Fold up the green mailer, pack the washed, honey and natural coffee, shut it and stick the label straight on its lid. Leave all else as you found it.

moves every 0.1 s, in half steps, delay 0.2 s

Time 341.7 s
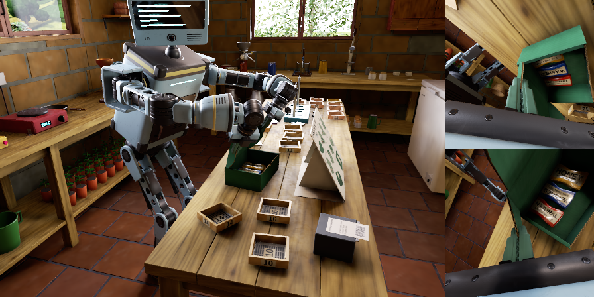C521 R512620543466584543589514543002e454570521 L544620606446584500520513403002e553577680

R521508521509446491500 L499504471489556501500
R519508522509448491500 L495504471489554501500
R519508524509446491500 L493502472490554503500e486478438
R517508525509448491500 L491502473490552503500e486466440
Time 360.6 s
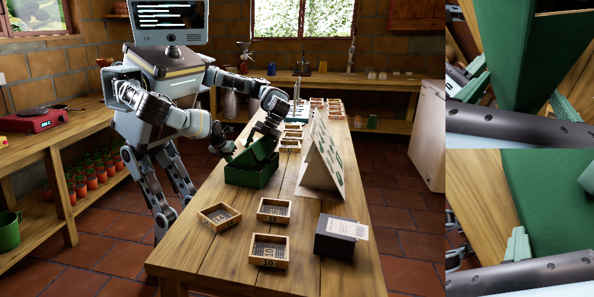C521 R510651579540588526583479448000e442568512 L535634570455587478580529447092e548581658

L517516489497504499490
L520522490496506495490
L520520490495506494490
L520524490494504492490
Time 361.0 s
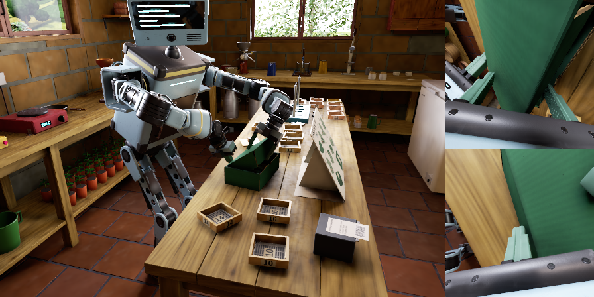C521 R510651579540588526582478448000e443568513 L536634568450584481578534447086e546582654

L513522494494504492490
hold
L500504500
hold
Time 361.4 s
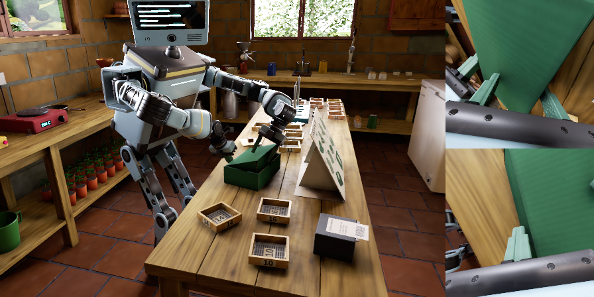C521 R510651579540588526582479448000e443568512 L539636567451585480578532445069e545583652

hold
hold
R500500500 L500500500500500500500
hold
hold
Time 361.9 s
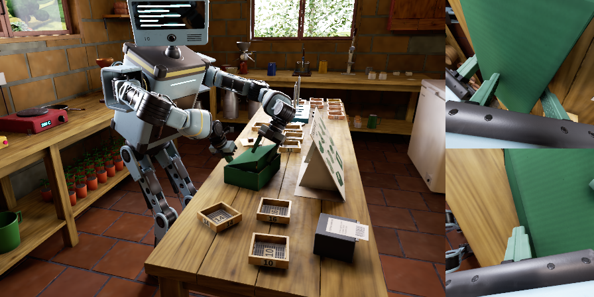C521 R510651579540588526582478448000e443568512 L539636567452585479578531445069e545583653

hold
hold
L498506501
R499498498 L498508501
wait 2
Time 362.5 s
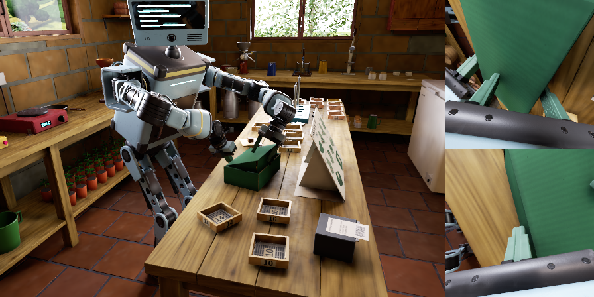C521 R510651579540588526582479448000e442568512 L539636567452585479578531445069e545583653

L496504502
hold
hold
L498504501
L500504500499502498500
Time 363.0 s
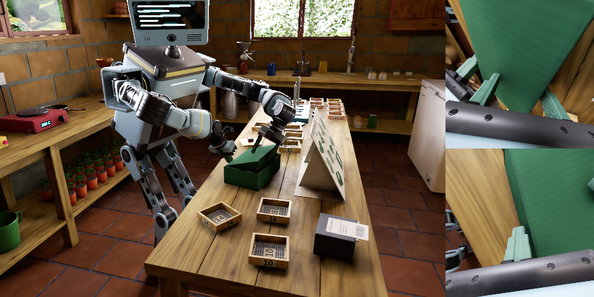C521 R510651579540588526582479448000e442568512 L539637567452585479578531445069e545583653

L501504497497504495500
L502504495496504491510
L508506489492500484500
L514508487490494480500
L512510488488490479500
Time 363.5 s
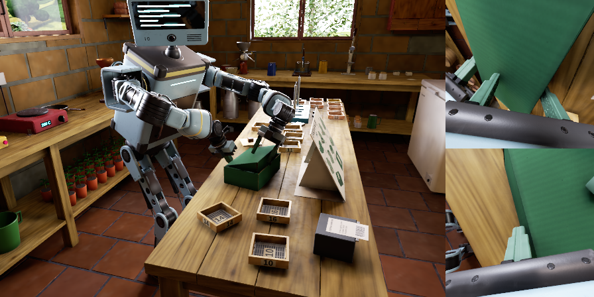C521 R510651579540588526582478448000e442568512 L540637567456587478578526443078e546583654

L509512491488490479500
L505514493488490479500
L504514494488488479500
L502512495488490479500
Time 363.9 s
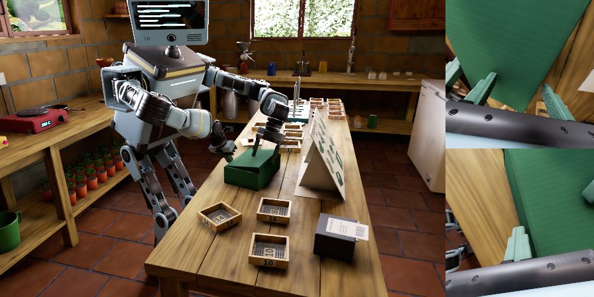C521 R510651578540588526582478448000e442568512 L542639564471590469584509447080e548583659

L502512495489492483500e506494517
L500510496491492486500
L498512496495494489500
hold
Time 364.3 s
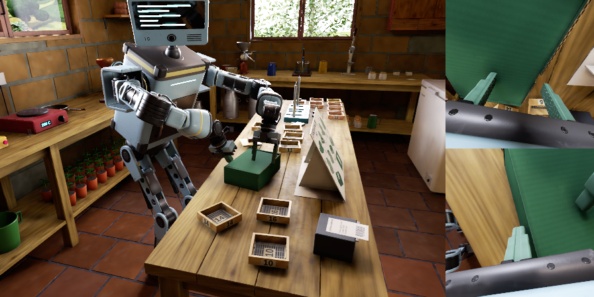C521 R510651579540588526582478448000e442568512 L542641563485590459588493453079e549581663

hold
hold
hold
hold
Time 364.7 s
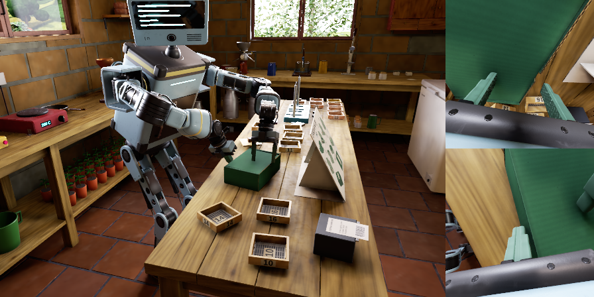C521 R510651579540588526582478448000e442568512 L542640564488590458589490455079e549581663

R501500497
R503500496
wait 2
L498500496
R497498499 L500480496
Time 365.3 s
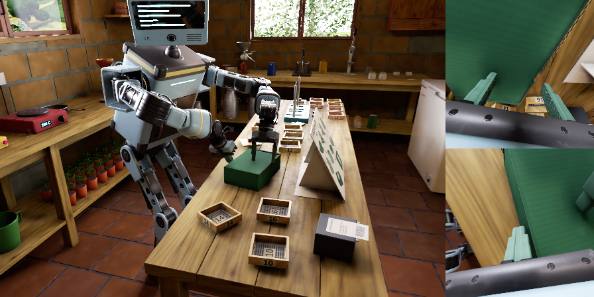C521 R510651578540588526582478448000e442568512 L542640564488590458589490455079e549581663

R486492507 L500446496
R473482513 L503422507499500498460
R469456509 L513440549500510496460
R470432497e474450484 L525474592501520493460e520480588
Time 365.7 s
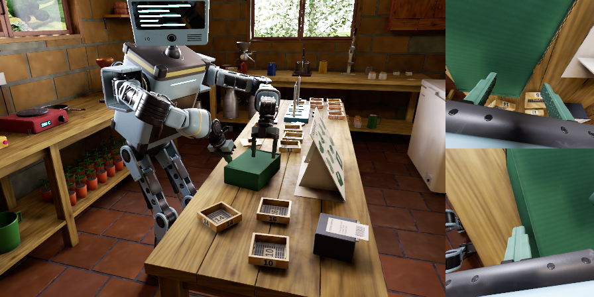C521 R507649580540588526582478448000e441568511 L542631564489590458588489455074e551577664

R475418490 L531490614501524493460e518486605
R480420485503502501540 L533492618502526495460e510488608
R485448469517526507500 L530494617502526495469e501490608
R488482452531550514500 L529494615504526494500
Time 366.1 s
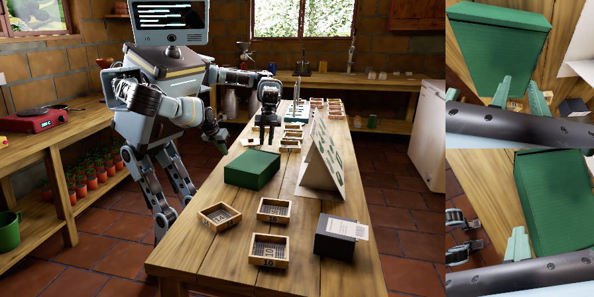C521 R501633578540588527582478447002e434556508 L548626586488591460579485441016e554573685

R490498443539564517500 L530494617503526492500
R492502442541566516500 L529496615503526492500
R493500444541564516500e433522481 L528494609502524495500
R493500444541564516500e435518485 L527492600502522495500
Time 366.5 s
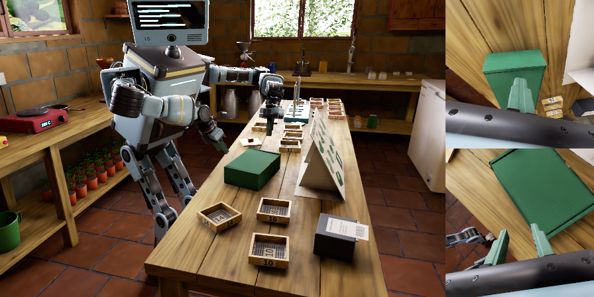C521 R499631567543585531553504415040e419560502 L555625610486592464566481427000e552572707

R493500444541564516500e439516489 L522494578503516496500
R492500442540566514500e441516493 L515498553503512496500
R492498442538564515500e444512494 L506500526
R492500442541564516500e447510497
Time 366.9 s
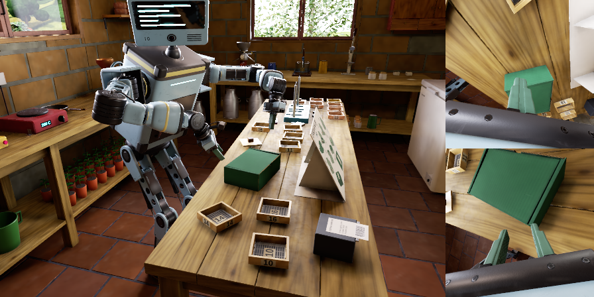C521 R498630555550580534506536407040e406564500 L559624627484593467555480419000e547570720

R492500442541564516500
R492498442540564514500
R490500443544564517500
R490498443546560518500
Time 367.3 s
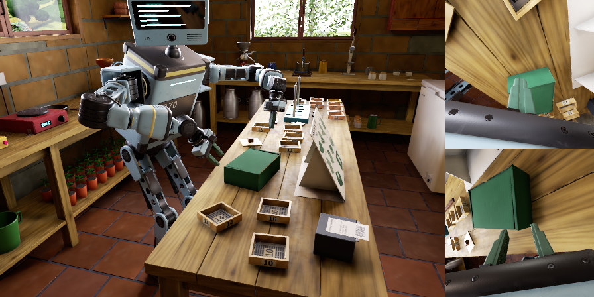C521 R496630543557576531460559430040e395566500 L559624628484593467554480418000e547570721

R492498442551556518500
R492498442554554516500
R492498442554552516500
R490498443554552516500
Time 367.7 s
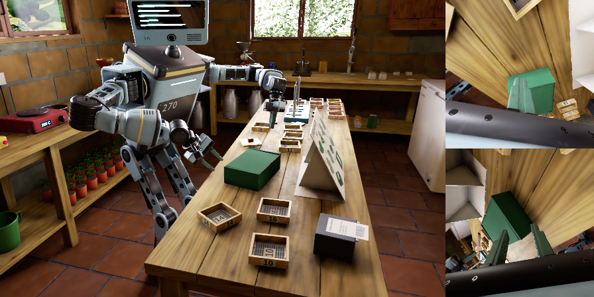C521 R494629531561572534431569479040e387568500 L559624628484593467554480418000e547570721

R489498441554554516500
R491498440554554516500
R492498442554552514500e486498503
R492498442554552514500
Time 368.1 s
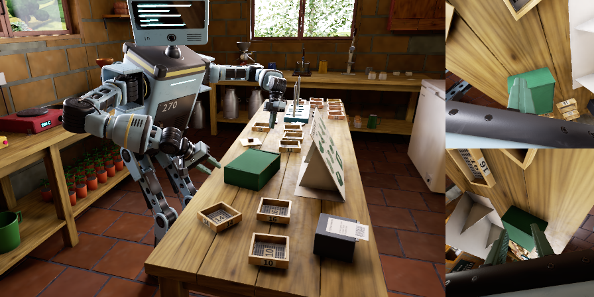C521 R492629518567565536426557535040e382570502 L559624628484593467554480418000e547570721

R490496438554554516500
R491498440554552516500
R491498440557550517500
R490498438559548516500
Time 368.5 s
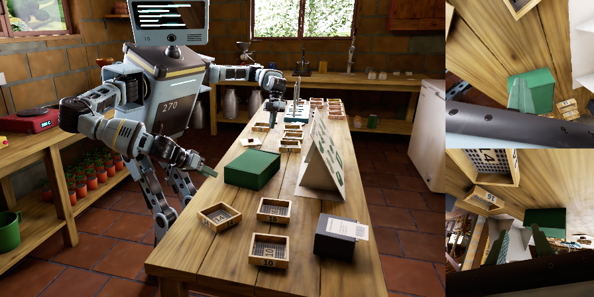C521 R490628505573559533444525579040e379569502 L559624628484593467554480418000e547570721

R490498438562544517500
R489498436565540515500
R492498437565538515500
R491498435565538515500
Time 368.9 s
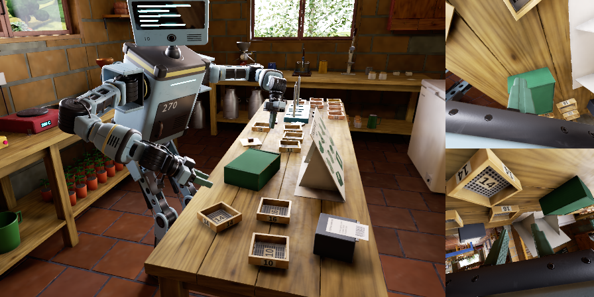C521 R488628492578553534473479594040e380571502 L559624628484593467554480418000e547570721

R489498436565538515500
R489496436565538515500
R490498438565536515500
R491498435565538515500
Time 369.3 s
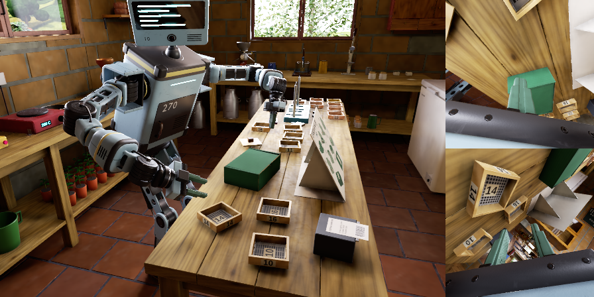C521 R486627478582545536504434575040e384573501 L559624628484593467554480418000e547570721

R490498438562536514500
R491498444555532513500
R494500456543526510500
R497500470530518508500
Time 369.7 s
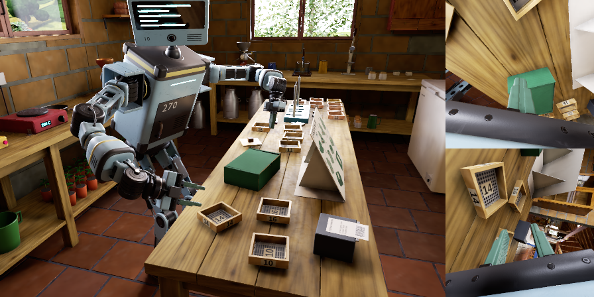C521 R484627464586539533527410534040e391575501 L559624628484593467554480418000e547570721

R497500484515510504500
hold
R500500500500500500500
hold
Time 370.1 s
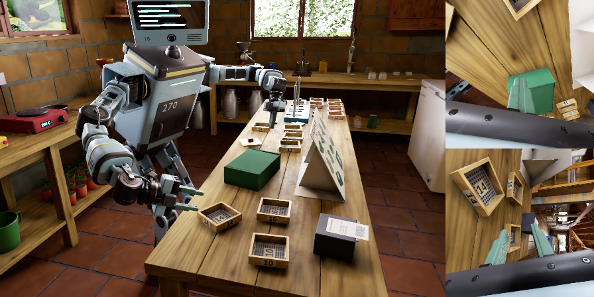C521 R484626460588537531533407519040e393576501 L559624628484593467554480418000e547570721

hold
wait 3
R498502501
hold
hold
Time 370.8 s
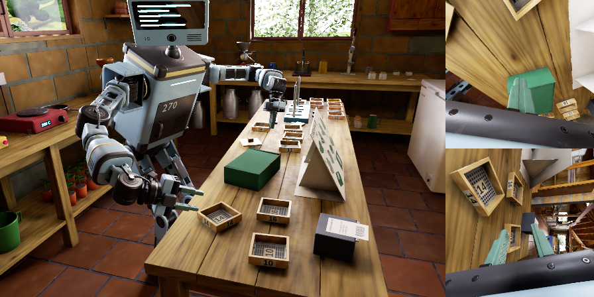C521 R484627460588537531533407519040e393576501 L559624628484593467554480418000e547570721

hold
B500499501
B501497503
B503494505
B505491508
B507487512
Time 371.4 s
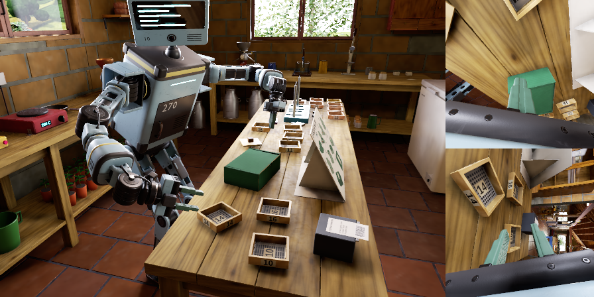C521 R484626460587537531532407519040e394576499 L559624629485593467555480419000e546570720

B509484515
B510481517
B511478519
B513475522
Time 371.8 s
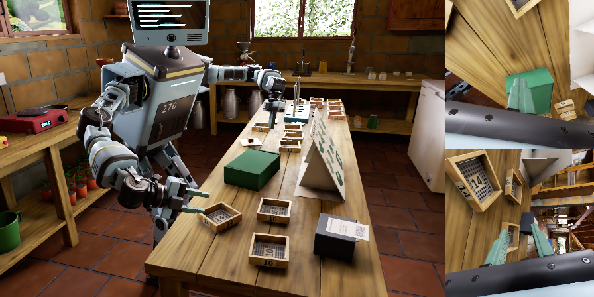C521 R490627456586537535532407520040e399576491 L559624627486593467558480421000e542570718

B514473525
B515471527
B517469529
B518467530
